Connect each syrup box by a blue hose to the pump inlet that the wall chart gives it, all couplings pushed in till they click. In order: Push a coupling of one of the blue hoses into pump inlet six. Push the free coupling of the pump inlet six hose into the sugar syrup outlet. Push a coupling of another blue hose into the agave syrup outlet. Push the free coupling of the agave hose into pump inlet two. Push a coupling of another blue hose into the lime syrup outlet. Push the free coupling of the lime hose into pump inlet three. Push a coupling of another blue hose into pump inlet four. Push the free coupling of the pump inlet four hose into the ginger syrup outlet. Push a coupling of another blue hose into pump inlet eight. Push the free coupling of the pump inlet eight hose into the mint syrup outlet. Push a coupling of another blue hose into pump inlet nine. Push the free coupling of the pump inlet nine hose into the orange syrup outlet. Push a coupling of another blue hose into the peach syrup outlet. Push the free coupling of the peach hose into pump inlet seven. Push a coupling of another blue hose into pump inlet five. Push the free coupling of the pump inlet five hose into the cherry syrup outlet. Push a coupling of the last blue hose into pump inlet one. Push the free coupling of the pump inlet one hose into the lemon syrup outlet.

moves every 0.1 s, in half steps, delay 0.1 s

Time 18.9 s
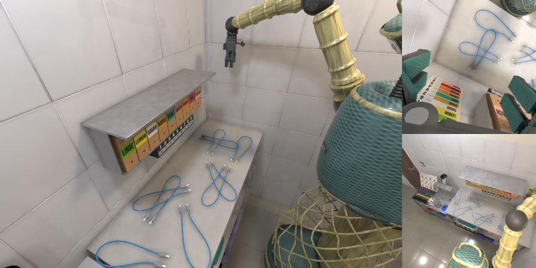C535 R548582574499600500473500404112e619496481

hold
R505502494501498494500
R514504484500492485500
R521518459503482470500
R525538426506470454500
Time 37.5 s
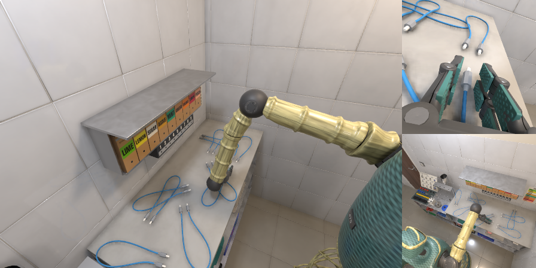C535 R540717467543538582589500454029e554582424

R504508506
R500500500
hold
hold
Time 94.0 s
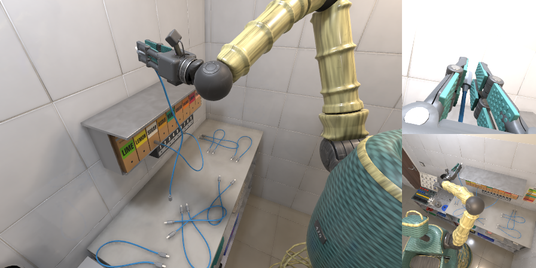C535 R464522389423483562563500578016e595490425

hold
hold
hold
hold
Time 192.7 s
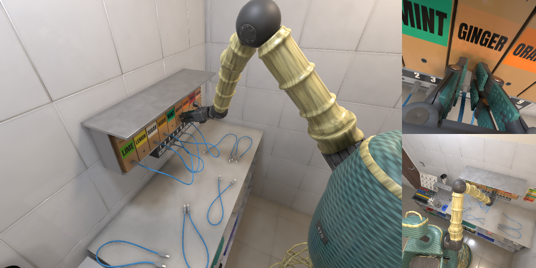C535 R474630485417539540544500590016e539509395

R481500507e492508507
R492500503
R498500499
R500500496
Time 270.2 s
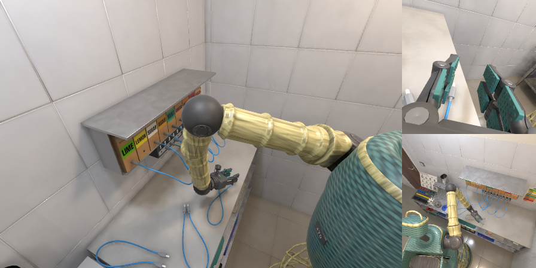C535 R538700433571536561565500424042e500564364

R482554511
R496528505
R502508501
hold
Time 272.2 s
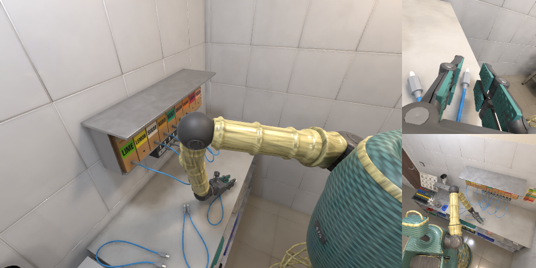C535 R539712437569538562567500425029e497575366

R506508505
R505508503499500502500
R505508503
R507508503
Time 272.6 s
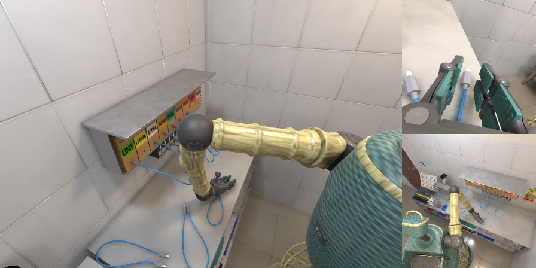C535 R540714438569539561567500425029e496577367

R507508503
R507508503
R505508503
R505510503
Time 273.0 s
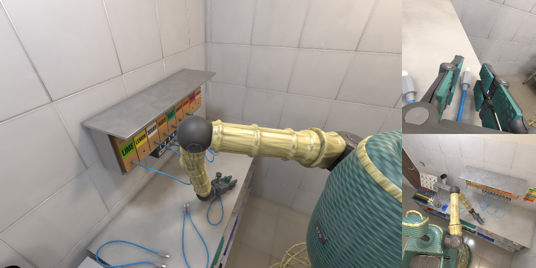C535 R541716439569539561567500425029e496579367

R505510503499500502500
R505508504
R506506505
R505506503
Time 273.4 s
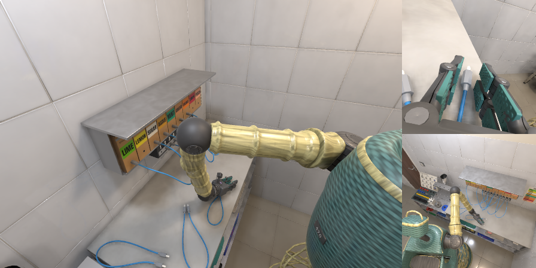C535 R543718440568539561567501425029e496581368

R500500500
hold
hold
R501500498
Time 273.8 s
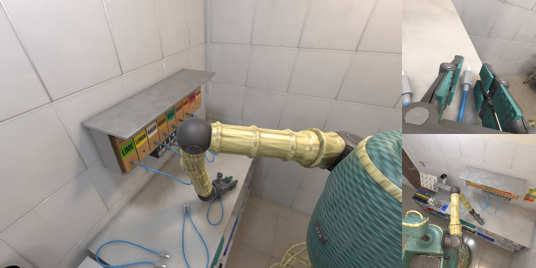C535 R542718440568539561567500425029e496581368

hold
hold
R501500498500500500471
hold
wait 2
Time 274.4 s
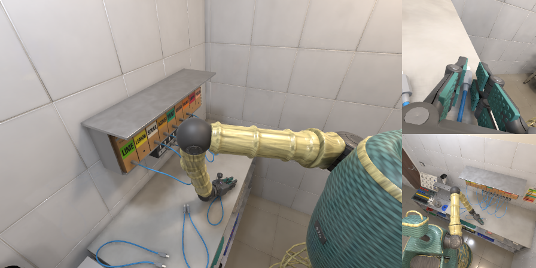C535 R543718439568539561567500425017e496581368

hold
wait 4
R501500503
hold
R500500500
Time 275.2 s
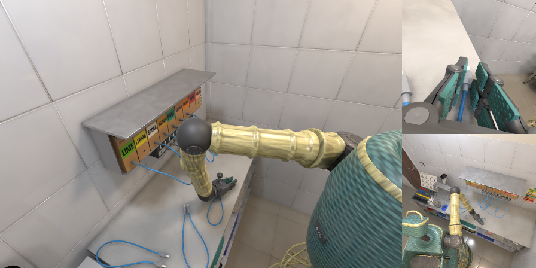C535 R543718440568539561567500425016e496581368

hold
hold
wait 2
R502486505497498501500
R505468513494496504500
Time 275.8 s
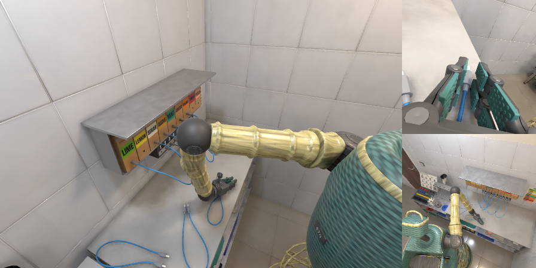C535 R543717440568540562567500426016e496580368

R506434529487494509500
R508402545479490512500
R508386554474484514500e554348527
R506386558471480515500e566348524
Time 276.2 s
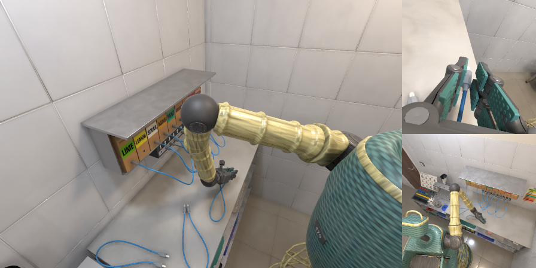C535 R544698449559554560573496432016e504555373

R505390557473478516500e572362511
R501396555475476517500e578372512
R499400555475472517500e589374526
R498400556476470518500e598380527
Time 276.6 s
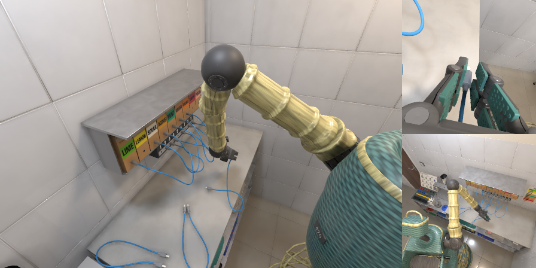C535 R544675461540573556585493448016e521525377

R496400557478470519500e605388526
R492398556483468518500e612396525
R493404549487468518500e613408523
R493410545492468518500e621416529
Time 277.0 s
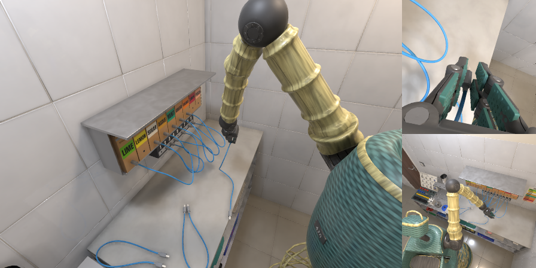C535 R543654473515585551596500471016e546502384

R493408545495466520500e634420533
R495398548499462522500e639428522
R497394545504462524500e628440504
R498402539510466522500e587460478
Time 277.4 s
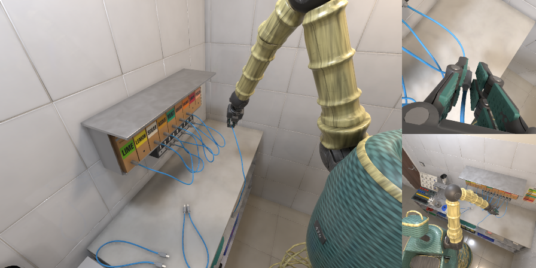C535 R542632484487585551599516498016e577485390

R497416530513472519500e533482451
R495426526515476516500e489498433
R495428524517476516500e443516419
R499418526522474519500e409534410
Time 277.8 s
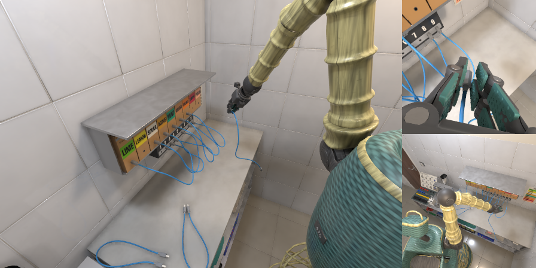C535 R542616490466577554594528520016e578484377

R502404529530472520500e427530429
R501390531538470522500e470516460
R507382536544470525500e492506483
R512376541550472525500e469516495
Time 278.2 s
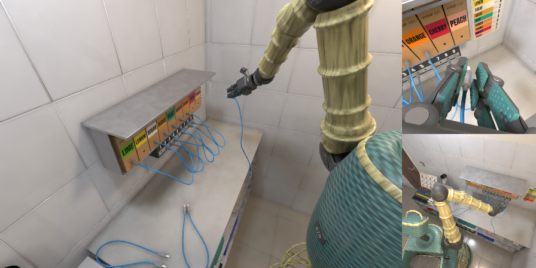C535 R543592497442554561581533548016e569488367

R510372540555476525500e472514507
R505368537558480522500e483508518
R511368538556484521500e467516524
R517368541554488521500e476512529
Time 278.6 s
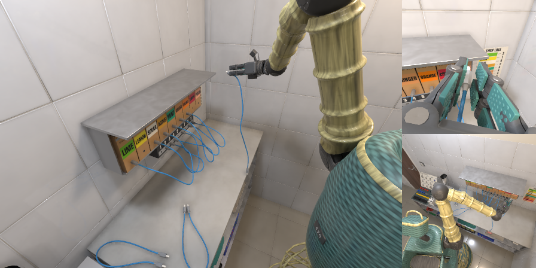C535 R545564505426517565567521571016e563490368

R511370543552492517500e501500531
R508370545546496515500e512494527
R506376545536500512500e512494521
R501394540522502510500
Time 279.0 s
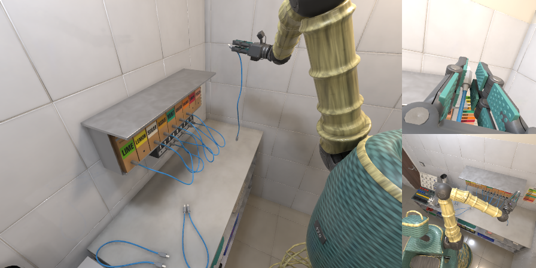C535 R547536514423488562562502578016e565490373

R499416535511502505500e492504507
R497444525e487506505
R495470515e495502502
R499488506
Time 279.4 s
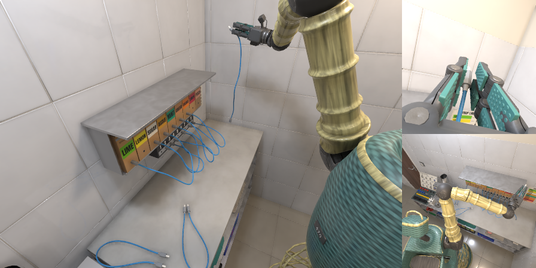C535 R547523520423484562563499578016e564490374

hold
hold
hold
hold
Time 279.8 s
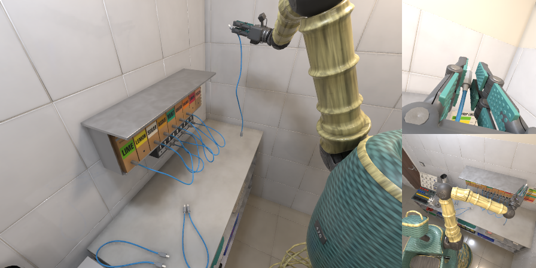C535 R547523520423484562563499577016e564490374

hold
hold
hold
hold
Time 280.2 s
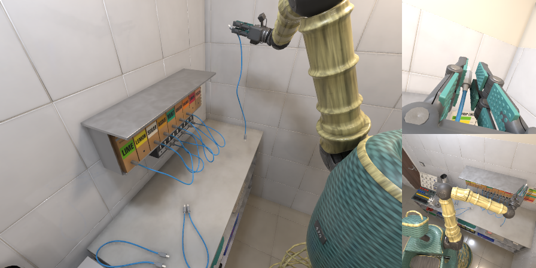C535 R547523520423484562563499578016e564490374

hold
hold
R501498498
hold
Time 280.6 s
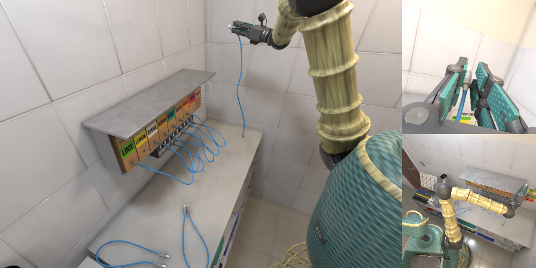C535 R547523520423484562563499578016e564490374

hold
hold
hold
hold
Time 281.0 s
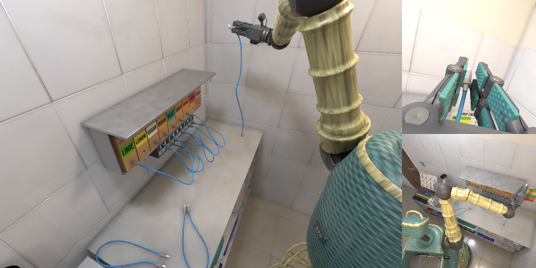C535 R547523520423484562563499578016e564490374

hold
hold
hold
hold
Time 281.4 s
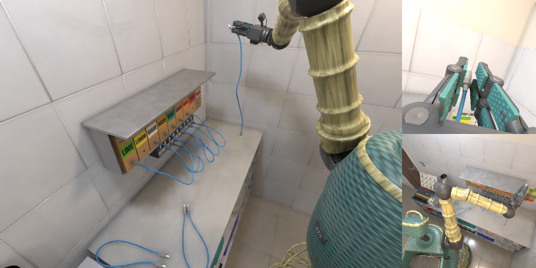C535 R547523520423484562563499578016e564490374

hold
hold
hold
hold
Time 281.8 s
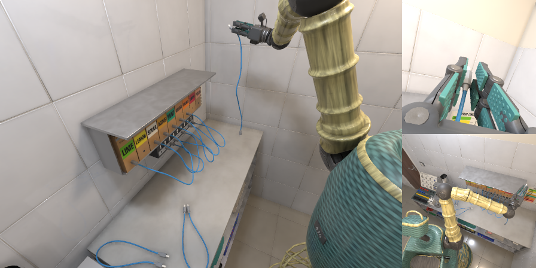C535 R547523520423484562563499578016e564490374

hold
hold
hold
hold
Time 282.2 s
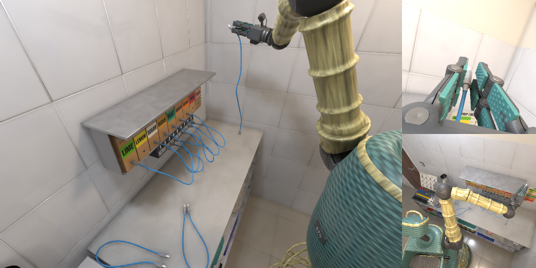C535 R547523520423484562563499578016e564490374

hold
hold
hold
hold
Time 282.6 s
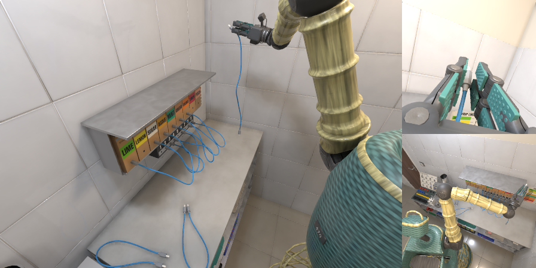C535 R547523520423484562563499578016e564490374

hold
hold
hold
hold
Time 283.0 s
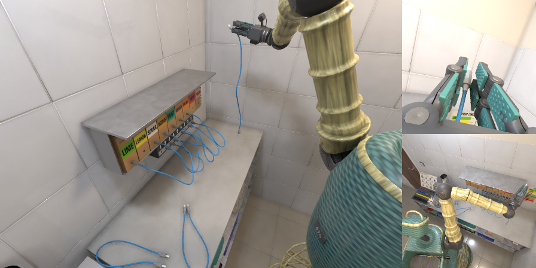C535 R547523520423484562563499578016e564490374

hold
hold
hold
hold
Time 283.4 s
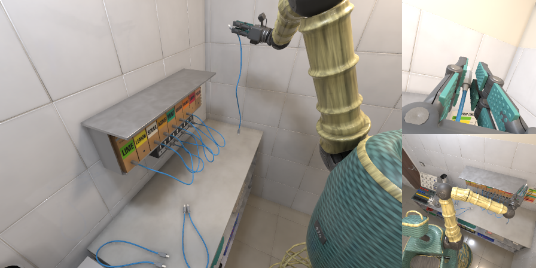C535 R547523520423484562563499578016e564490374

hold
hold
hold
hold
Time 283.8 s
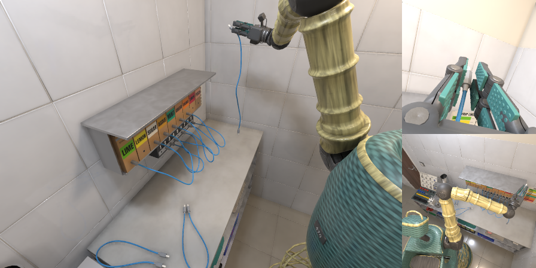C535 R547523520423484562563499578016e564490374

hold
hold
hold
hold
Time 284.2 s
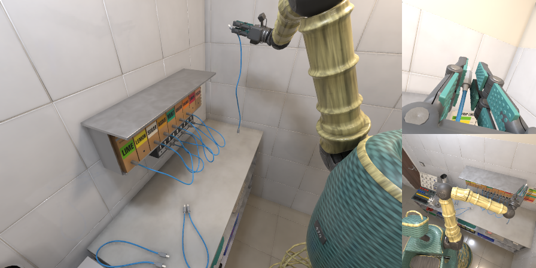C535 R547523520423484562563499578016e564490374

hold
hold
hold
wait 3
R503504517498500499500
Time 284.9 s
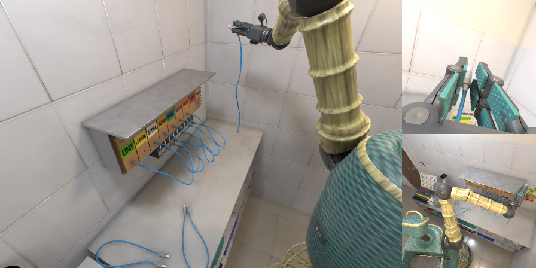C535 R547523520423484562563499578016e564490374

R504512539497500497500
R509530572494498493500
R511552595490496489500
R509578595487494485500
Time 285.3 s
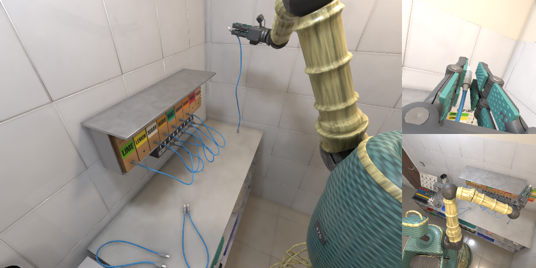C535 R548529534422491561562500579016e564491390

R506600578486494483500e498524605
R502614547485492480500e493526587
R497622521484490477500e485530570
R493624497483488479500
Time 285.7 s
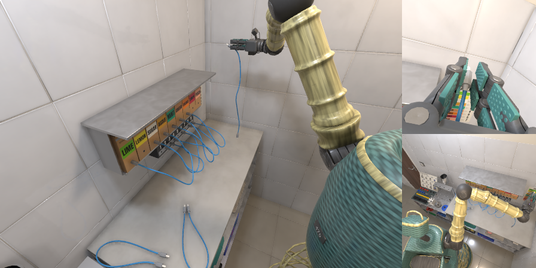C535 R549553547418509556556500583016e562497410

R489626480483488479500
R488622464487490481500
R483618450488490483500e466526513
R481616441491492487500e465526508
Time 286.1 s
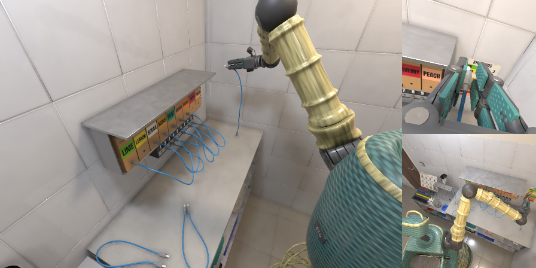C535 R546581540416525548550502587016e556503416

R480614438494494489500e462530507
R478616443496496489500e458534509
R470618451497498492500e456540515
R453616463498498495500e451550519
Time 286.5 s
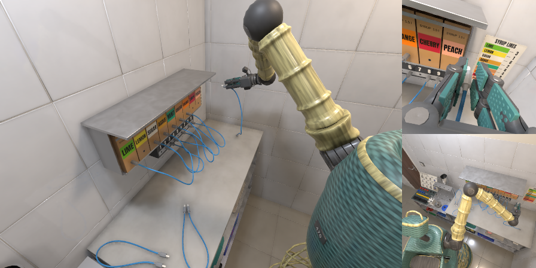C535 R540606528417532545548501588016e547511418

R435610479500498496500e449556520
R413590502500498496500e450556517
R400568520498496495500e455552512
R405544529498496495500e464542507
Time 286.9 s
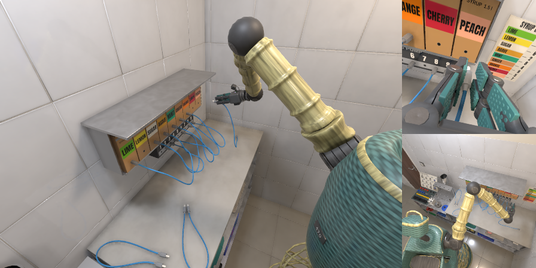C535 R522627528417535543546500589016e536523423

R418524530497498497500e474530504
R443508522499498497500
R467498514
R486496507500500500500
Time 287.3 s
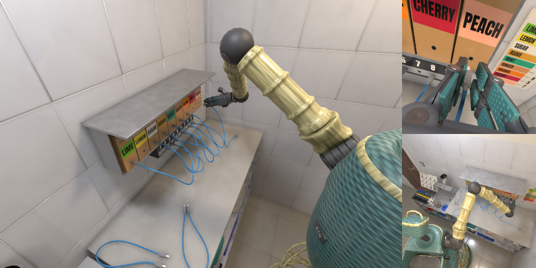C535 R510631533417538541544500590016e532528423

hold
hold
hold
R501496498
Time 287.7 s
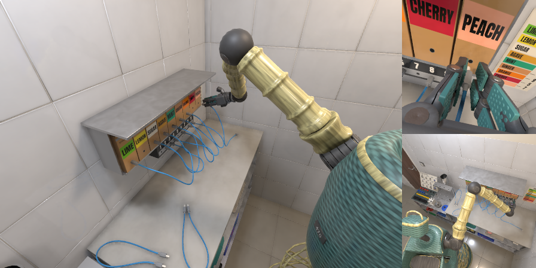C535 R509630534417537541544500590016e532528423

hold
R502494496
hold
hold
